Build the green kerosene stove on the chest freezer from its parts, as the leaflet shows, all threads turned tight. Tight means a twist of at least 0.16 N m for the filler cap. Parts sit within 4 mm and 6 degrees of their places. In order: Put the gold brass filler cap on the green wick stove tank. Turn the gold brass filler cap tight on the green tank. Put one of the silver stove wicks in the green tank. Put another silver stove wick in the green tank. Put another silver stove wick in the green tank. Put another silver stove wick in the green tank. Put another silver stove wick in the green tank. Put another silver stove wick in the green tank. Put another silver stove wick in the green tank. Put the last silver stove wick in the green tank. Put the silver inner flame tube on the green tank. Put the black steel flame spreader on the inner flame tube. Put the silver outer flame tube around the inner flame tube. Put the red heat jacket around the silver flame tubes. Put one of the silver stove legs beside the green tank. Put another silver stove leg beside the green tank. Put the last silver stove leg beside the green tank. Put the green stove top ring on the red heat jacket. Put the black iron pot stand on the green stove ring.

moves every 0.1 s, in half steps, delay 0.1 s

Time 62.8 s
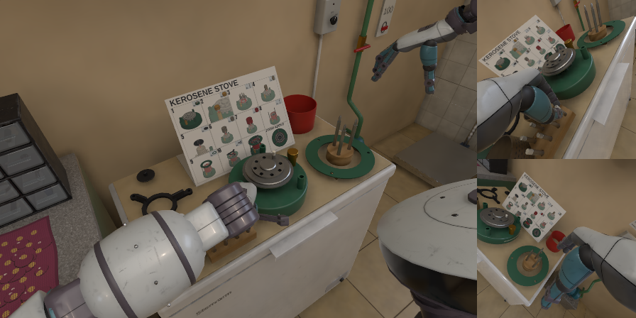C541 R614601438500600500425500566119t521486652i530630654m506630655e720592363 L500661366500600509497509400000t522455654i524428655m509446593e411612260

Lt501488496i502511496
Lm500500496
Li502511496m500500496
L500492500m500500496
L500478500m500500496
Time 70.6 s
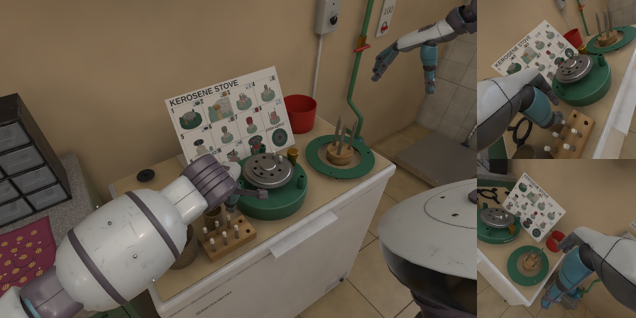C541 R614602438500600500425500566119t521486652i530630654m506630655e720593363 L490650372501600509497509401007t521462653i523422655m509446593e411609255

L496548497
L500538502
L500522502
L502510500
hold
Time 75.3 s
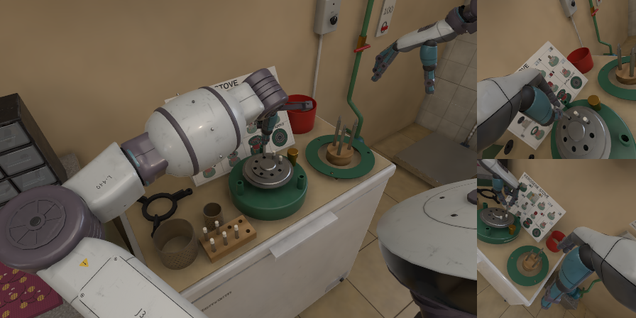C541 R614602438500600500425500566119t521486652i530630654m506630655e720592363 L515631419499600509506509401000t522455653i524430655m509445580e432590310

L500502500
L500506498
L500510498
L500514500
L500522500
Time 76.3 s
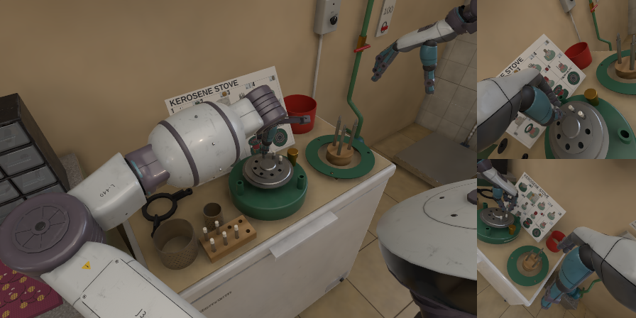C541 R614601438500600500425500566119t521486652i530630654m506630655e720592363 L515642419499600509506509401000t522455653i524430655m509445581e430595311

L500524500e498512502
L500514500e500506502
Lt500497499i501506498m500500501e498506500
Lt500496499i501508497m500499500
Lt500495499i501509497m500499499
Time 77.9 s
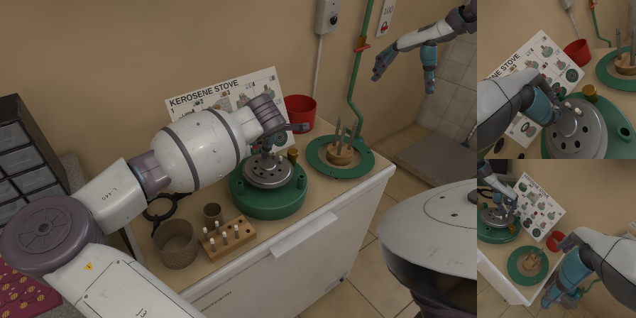C541 R614602438500600500425500566119t521486652i530630654m506630655e720592363 L515646419499600509506509401000t522456652i524426654m509444581e430597311

Lt499508502i500498501m500500505
L500500500t499506501m499500503
L500488500t499505501i500501500m499500503
L500470498
L497438496500502500500t500499500m500500503e505466489
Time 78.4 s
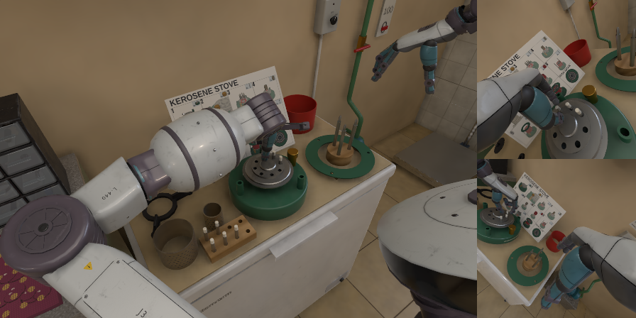C541 R614602438500600500425500566119t521486652i530630654m506630655e720592363 L515645419499600509506509401012t521466653i524421655m508445588e430596311

L494416489500506500500t501496500m500500502e501460480
L487412465500508500500t501495500m500500502e489464459
L478432438500510500500e474480439
L465468416500510500500t500498500m500501502e461500420
L459504405498508498500e454520411
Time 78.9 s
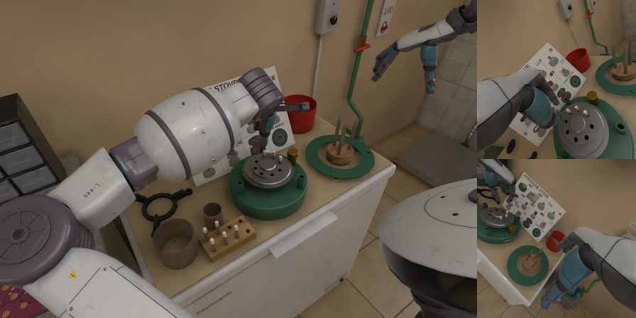C541 R614602438500600500425500566119t521486652i530630654m506630655e720592363 L513627413500600509501509400008t522462654i523422655m508445592e428589303

L464530410498506498500e457532417
L470534423498508498500e464528422
L475538433498508500500
L475538435498506500500
L476542437498506500500
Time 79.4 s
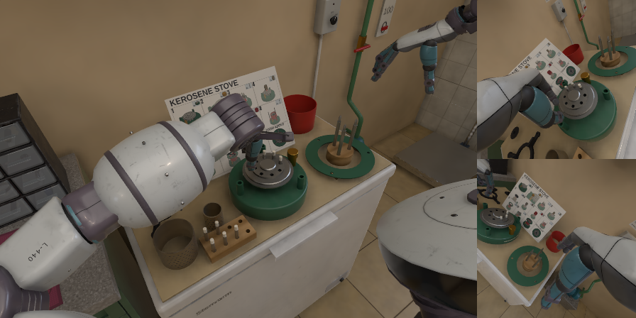C541 R614601438500600500425500566119t521486652i530630654m506630655e720592363 L504632392501600509495509401007t522462654i523422655m508446593e418595283

L474542437498506500500
L474544437498506500500
L476542437498506498500
L476542439498506498500e486532423
L476542439500506500500e489528419
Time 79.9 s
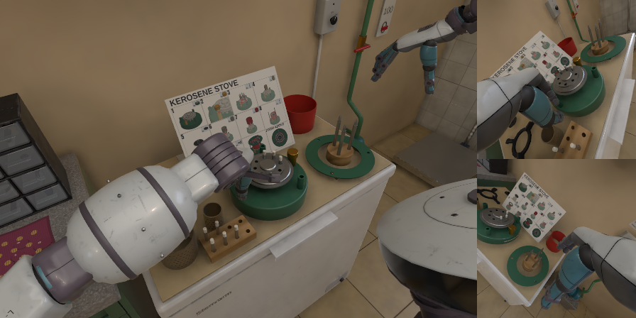C541 R614602438500600500425500566119t521486652i530630654m506630655e720593363 L498643376501600509490509401007t522462654i523422655m508446593e413604265

L477542436500506500500
L478542440498506500500
L485546462
L492550487
L500546500
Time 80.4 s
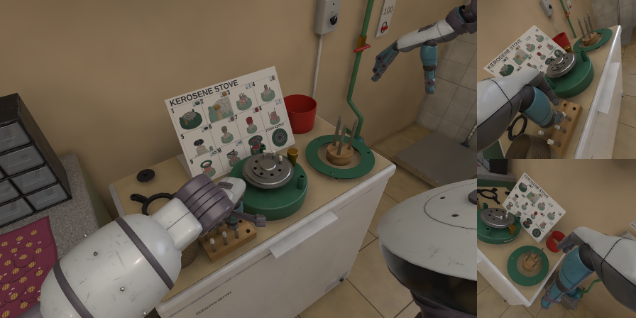C541 R614601437500600500425500566119t521486652i530630654m506630655e720593363 L493653361501600509485509402007t522462654i523422655m508446593e411612246

L500532502
L500516500
hold
hold
hold
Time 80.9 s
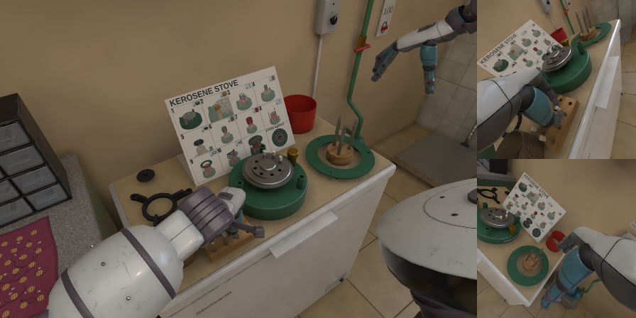C541 R614601438500600500425500566119t521486652i530630654m506630655e720592363 L493660361501600508485508401007t522462654i523422655m508446593e411615246

hold
L500502500t500496500i501503500
Lt500494500i501505500
L500502500t500494500
L500502500t500494500i500505500
L500504500t500495500i500505500
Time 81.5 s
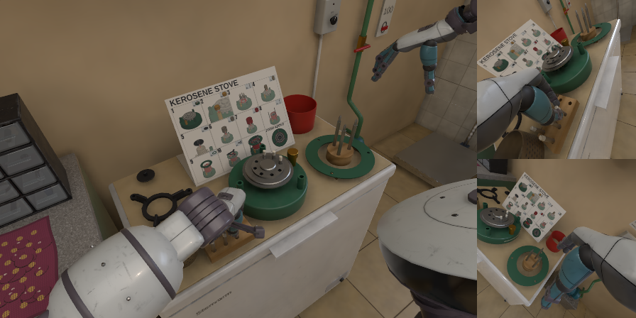C541 R614601438500600500425500566119t521486652i530630654m506630655e720592363 L493661361501600508485508401000t522456654i524427655m508446593e411615246

Lt500499500i500501500
Lt500495498i501504498m500500498
Lt501491497i502508497m500501496
Lt501488496i502511496
Lm500500496
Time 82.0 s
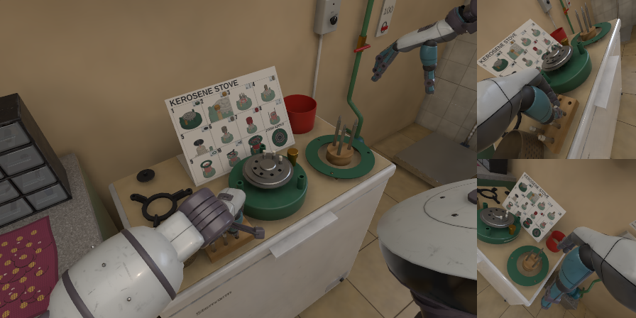C541 R614602438500600500425500566119t521486652i530630654m506630655e720592363 L493661361501600508485508401000t522453653i525429655m508446590e411616246

Li501511496m500500496
L500492500m500500496
Re500500500 L500478500m500500496e502486498
L500452500500498500500m500500496e502474500
L500426500500492500500e503464504
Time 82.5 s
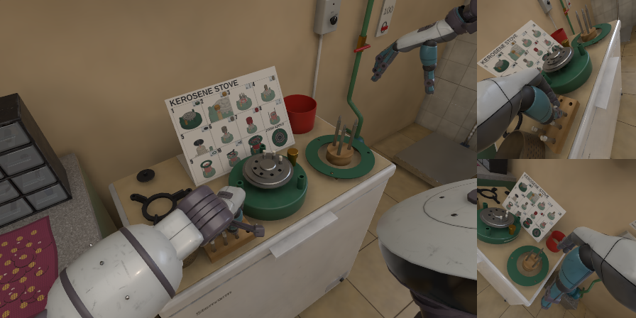C541 R614602438500600500425500566119t521486652i530630654m506630655e720592363 L493658361501600508485508401000t521453653i524429654m508446584e411615246

L504404503500482500500m500500496e505454522
L510392511500472500500e507442541
L520394526500466500500e513430569
L532404542500462502500m500498498
L551426562498462502500e526434640
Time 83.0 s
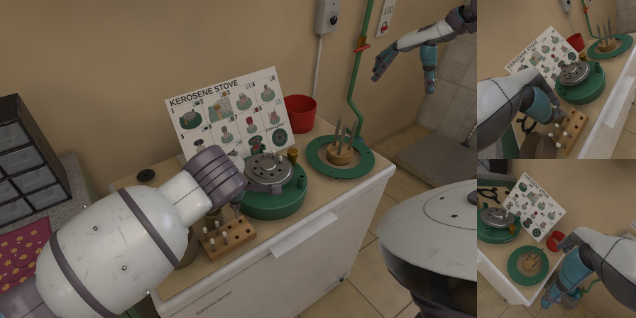C541 R614601437500600500425500566119t521486652i530630654m506630655e720592363 L495634364501600509506509401000t521453653i524429654m508446580e412602253

L565454580498462502500e540442666
L573482591500464500500e554446668
L575500595500466502500e565446659
L577508595500468502500e574450650
L577518593500470502500e581462643
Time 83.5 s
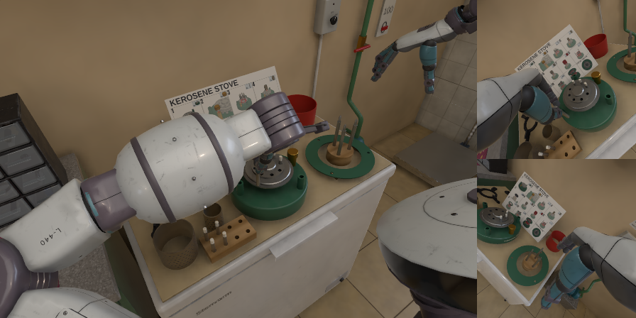C541 R614602438501600500425500566119t521486652i530630654m506630655e720592363 L511626385498600507536507407000t521453653i524429654m508444578e423587289

L568522586502472502500e581472624
L556524571502476502500e570484600
L541520553502482502500e554490572
L527514533502490502500
L514506516502494502500
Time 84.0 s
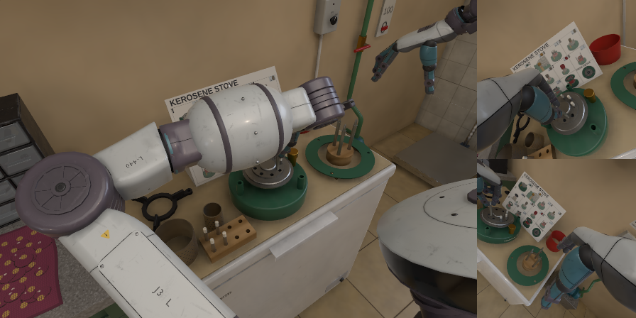C541 R614602438500600500425500566119t521486652i530630654m506630655e720592363 L525631403496600507554508416000t521453653i524429654m508444578e441581317

L505504505
L502502502t503489496i502510497
hold
hold
hold
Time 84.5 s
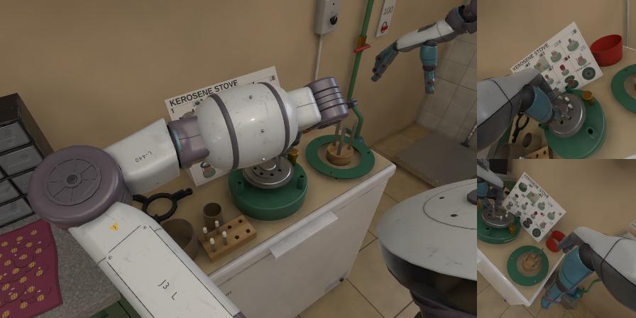C541 R614601438500600500425500566119t521486652i530630654m506630655e720592363 L526631404495600507555509417000t522453653i525429655m508444578e443581321

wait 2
L498502500
L498506500
L500510500
L500514500
L500520500
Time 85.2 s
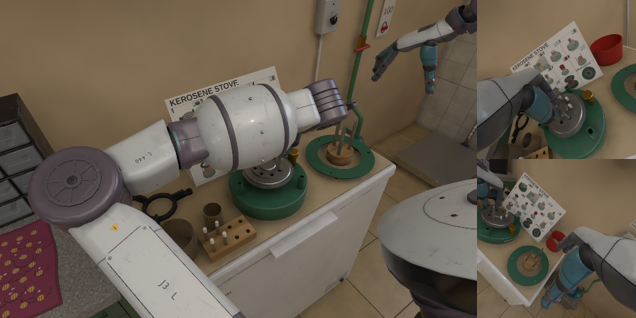C541 R614601438500600500425500566119t521486652i530630654m506630655e720592363 L526632404495600507555509417000t522453653i525429655m508444578e443581321

L500530500
L500540500e497516506
L500548500e499518508
L500546500e497518506
L500538500
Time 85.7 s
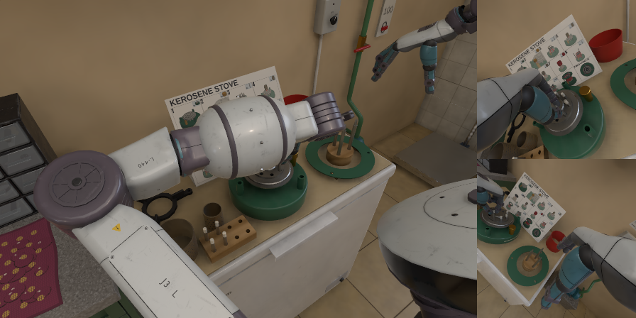C541 R614601438500600500425500566119t521486652i530630654m506630655e720592363 L526640404495600507555509417000t522453653i525429655m508444578e442585322

L500522500
L500512498
L500504500
L500502500
hold
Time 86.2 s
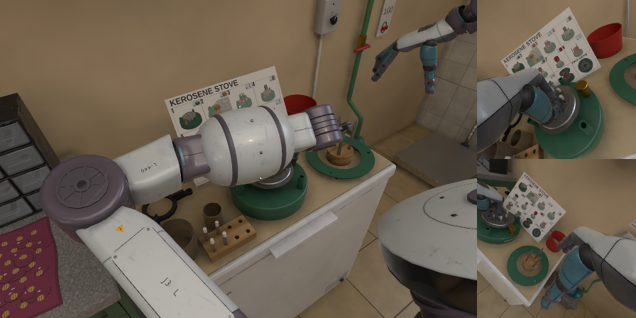C541 R614601438500600500425500566119t521486652i530630654m506630655e720592363 L526646404495600507555509417000t522453653i525429655m508444578e442588323

hold
hold
L500498500t501495499i500506499
Lt500499500i500501500
L500498500t500501500i500499500
L500498500
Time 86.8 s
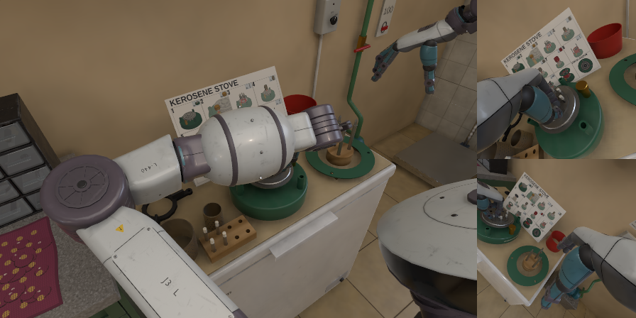C541 R614602438500600500425500566119t521486652i530630654m506630655e720592363 L526646404495600507555509417000t522454653i525428655m508444578e442588323

Lt500500499i500499499
Lt500501500i500499500
Lt500505500i499495500m500500501
Lt500507500i499494500m500500502
Li499496500m500501509
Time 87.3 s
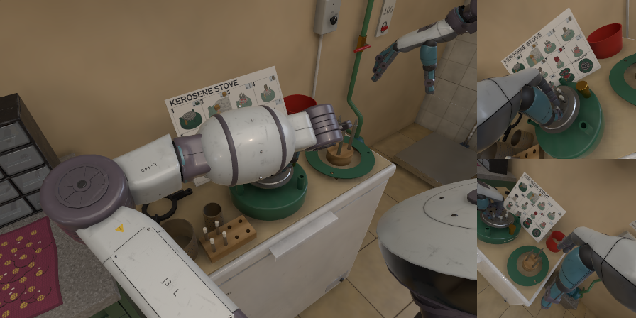C541 R614602438500600500425500566119t521486652i530630654m506630655e720592363 L526646404495600507555509417003t522457653i524424655m508444579e442588323

Li500499500m500501506
L500492500i500501500m500501508
L500478500m500500506
L491458493500506500500m500500506
L477442481500516500500e469484452
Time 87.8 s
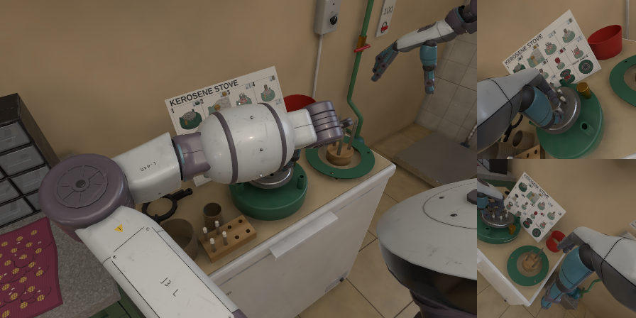C541 R614602438500600500425500566119t521486652i530630654m506630655e720592363 L526644404495600507555509417007t522462653i524422655m509446589e442587323

L457438465500526498500m500500502e449488420
L441446451500532498500e432504398
L428466441500536498500e422526381
L419492434500534498500e420542369
L421516434500534498500e426558369
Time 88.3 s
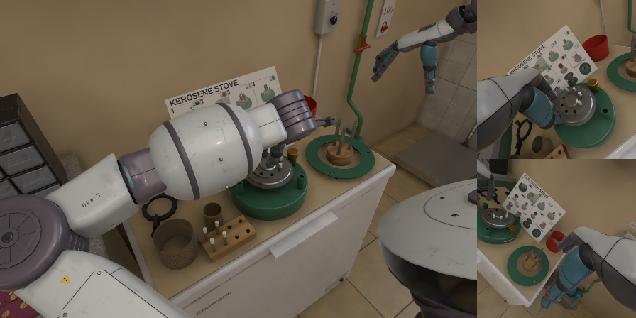C541 R614601438500600500425500566119t521486652i530630654m506630655e720593363 L513631393497600508533509406007t522462653i524422655m509446593e429586303

L430530441500534500500e440562379
L439536450498534500500e451560389
L444538455498534498500e459558390
L446540457498532498500
L446540457500530498500
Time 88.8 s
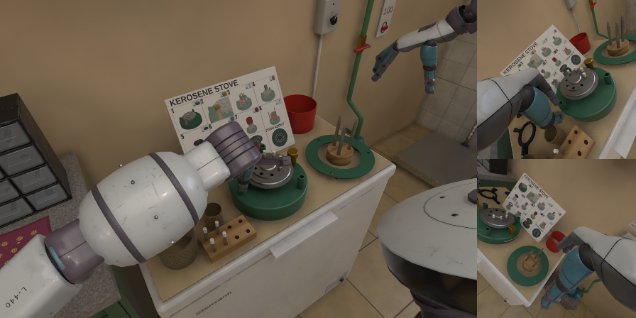C541 R614602438500600500425500566119t521486652i530630654m506630655e720593363 L497638380499600509504509400007t522462653i524422655m509446593e415600273

L446542457500528498500
L448542456500528498500
L448542456500528498500
L448540456500528498500
L457544465498522500500e501526431
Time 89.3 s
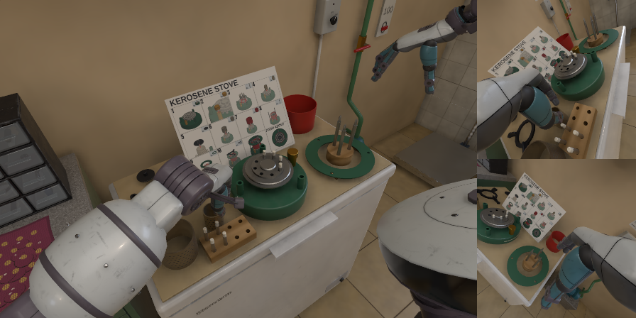C541 R614602438500600500425500566119t521486652i530630654m506630655e720593363 L484649368502600509479509403007t522462653i524422655m509446593e411613249

L477550481498512500500e501518460
L496548497e501510490
L500540502
L500524502
hold
